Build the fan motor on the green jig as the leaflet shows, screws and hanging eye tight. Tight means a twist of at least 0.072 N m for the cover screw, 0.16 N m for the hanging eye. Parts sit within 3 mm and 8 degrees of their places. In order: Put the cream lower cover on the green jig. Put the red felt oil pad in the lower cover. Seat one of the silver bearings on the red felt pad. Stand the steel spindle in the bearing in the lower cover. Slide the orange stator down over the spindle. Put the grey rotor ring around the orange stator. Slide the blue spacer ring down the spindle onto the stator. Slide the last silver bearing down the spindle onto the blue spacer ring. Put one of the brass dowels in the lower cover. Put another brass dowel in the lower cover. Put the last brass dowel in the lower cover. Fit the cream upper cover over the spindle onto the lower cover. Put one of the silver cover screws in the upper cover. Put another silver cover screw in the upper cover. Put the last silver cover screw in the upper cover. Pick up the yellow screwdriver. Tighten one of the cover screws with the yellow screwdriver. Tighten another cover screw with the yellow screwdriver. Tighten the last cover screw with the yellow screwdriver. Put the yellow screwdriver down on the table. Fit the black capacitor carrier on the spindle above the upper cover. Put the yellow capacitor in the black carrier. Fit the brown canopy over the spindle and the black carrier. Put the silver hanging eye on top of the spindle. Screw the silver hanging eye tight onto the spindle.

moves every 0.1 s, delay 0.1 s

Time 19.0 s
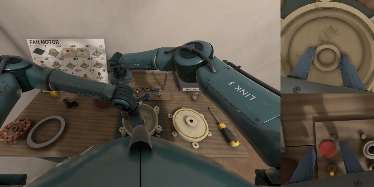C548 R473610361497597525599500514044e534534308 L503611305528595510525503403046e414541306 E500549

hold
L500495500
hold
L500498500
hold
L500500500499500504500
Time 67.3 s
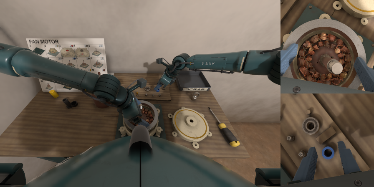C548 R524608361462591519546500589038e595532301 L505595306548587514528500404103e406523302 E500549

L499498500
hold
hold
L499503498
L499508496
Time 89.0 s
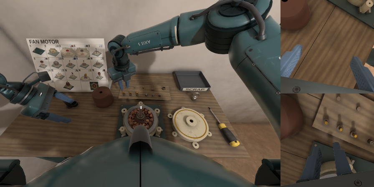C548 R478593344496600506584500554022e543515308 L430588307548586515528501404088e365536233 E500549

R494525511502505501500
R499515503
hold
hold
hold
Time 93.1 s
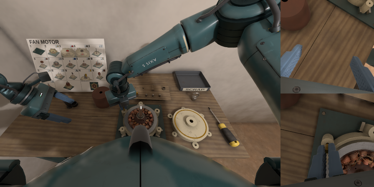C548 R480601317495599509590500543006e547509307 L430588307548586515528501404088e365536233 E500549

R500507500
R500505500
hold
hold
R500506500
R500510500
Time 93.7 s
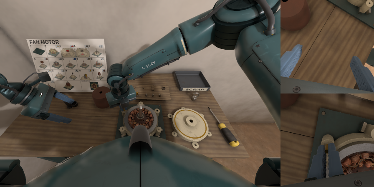C548 R480603317495599509590500543006e546510307 L430588307548586515528501404088e365536233 E500549

R500513500
R500513500
R500512500
hold
R500509500
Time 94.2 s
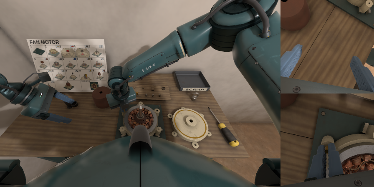C548 R479605317495599510590500543006e546511308 L430588307548586515528501404088e365536233 E500549

hold
R500509500500500499516
hold
hold
hold
R498503499
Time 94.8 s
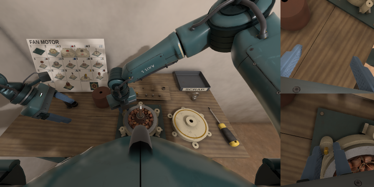C548 R480606317496599510590499543022e545511307 L430588307548586515528501404088e365536233 E500549

R498496500
R499486501
R501472506500500501500
R502467513
R504476527500501500500
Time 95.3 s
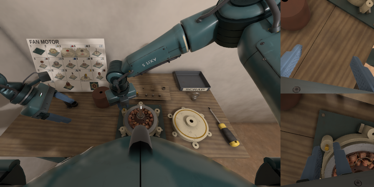C548 R480596320495599509590500543022e548507306 L430588307548586515528501404088e365536233 E500549

R506490540
R508502550499502500500
R509509552499502500500
R508515546500502500500
R506519537
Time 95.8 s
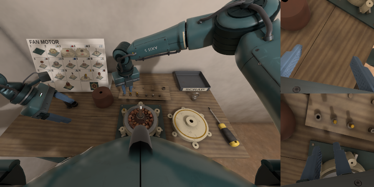C548 R483597344496600508591500540022e550516309 L430588307548586515528501404088e365536233 E500549

R503520522
R501519510
R500512503
hold
hold
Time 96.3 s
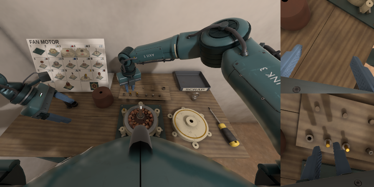C548 R484604350496600509592500540022e548523310 L430588307548586515528501404088e365536233 E500549

hold
R500506500
R500512500
R500515499500500499500
R500514500
R500508500
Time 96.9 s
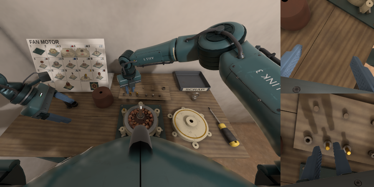C548 R484608350496600509592500540022e547525310 L430588307548586515528501404088e365536233 E500549

R500503500
hold
hold
R500500500500500500478
hold
hold
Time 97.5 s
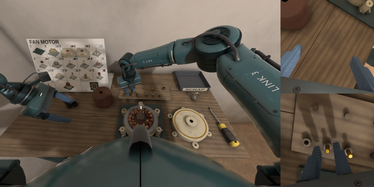C548 R484610350496600509592500540018e546527310 L430588307548586515528501404088e365536233 E500549

hold
hold
hold
R500495500
R500486499
R497475494
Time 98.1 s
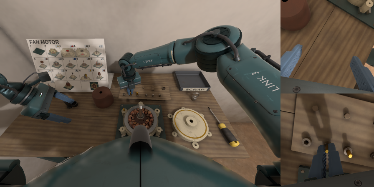C548 R484609350496600509592500540006e547525310 L430588307548586515528501404088e365536233 E500549

R494466485
R489468471e502470494
R484477456e498470492
R484486445500499500500e496473492
R489489441e498474491
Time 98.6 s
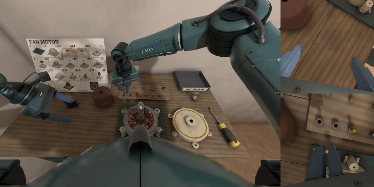C548 R480595338496599510592499540006e547513308 L430588307548586515528501404088e365536233 E500549

R497489441e501474491
R504490440499499500500e504474490
R513490443
R522490445499499500500
R529489448
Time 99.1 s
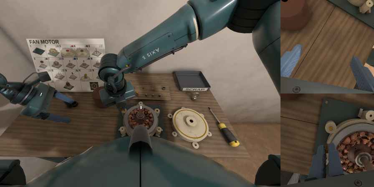C548 R480590307497599510591499542006e548499303 L430588307548586515528501404088e365536233 E500549

R535490453500499501500
R535499460
R530512469499499500500
R520521480
R509523490
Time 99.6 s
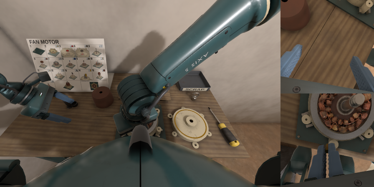C548 R498590283496599509590500543006e556490298 L430588307548586515528501404088e365536233 E500549

R503517497e489505503
R500508500
hold
R500500500
R500500500
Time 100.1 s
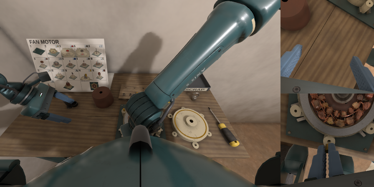C548 R500596281496600509590500543006e553491299 L430588307548586515528501404088e365536233 E500549

R500504500
R501510501
R502513500
R502512500
R501510500
R500509500
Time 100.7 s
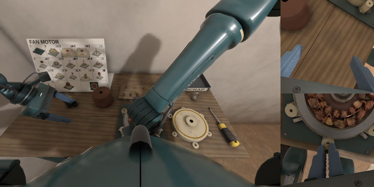C548 R500601281496600509590500543006e551495301 L430588307548586515528501404088e365536233 E500549

R500506500
R500503500
hold
hold
hold
R500505500
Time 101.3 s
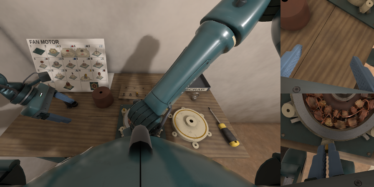C548 R500603282496600509590500543006e550496301 L430588307548586515528501404088e365536233 E500549

R500509500
R500511500
R500512500
hold
hold
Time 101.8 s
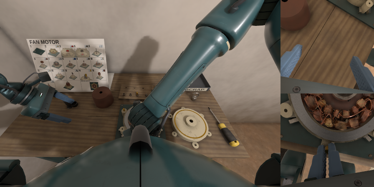C548 R500605282496599510590500543006e549497302 L430588307548586515528501404088e365536233 E500549

R500508500500500500516
hold
hold
hold
R499502500
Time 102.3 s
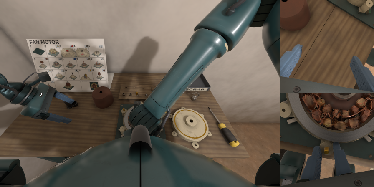C548 R501606282496599510590499543022e548498302 L430588307548586515528501404088e365536233 E500549

R499494500e501494496
R498483501e507487493
R496470505500500500500e515481491
R491464512
R481474525
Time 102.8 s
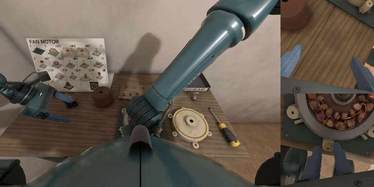C548 R499598283496599509590500543022e551493300 L430588307548586515528501404088e365536233 E500549

R473488536
R470499546
R473504551
R480506555
R488505558500500500500
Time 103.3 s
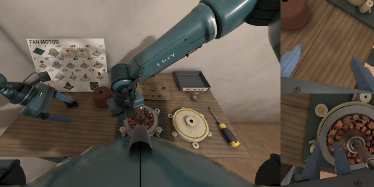C548 R485594308496600509590500543022e551500304 L430588307548586515528501404088e365536233 E500549

R497505559
R506506559
R515506558
R521506555
R523509548
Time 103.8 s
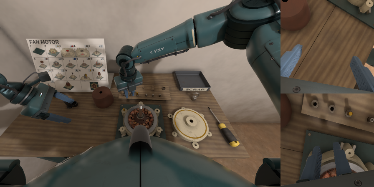C548 R488596338495600508590500543022e555512308 L430588307548586515528501404088e365536233 E500549

R520514538
R513518523
R506518510
R501512503
hold
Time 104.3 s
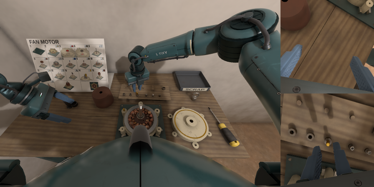C548 R494604349495599509590500543022e557520310 L430588307548586515528501404088e365536233 E500549

hold
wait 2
R500506500
R500512500500500499500
R501515499
R500514499
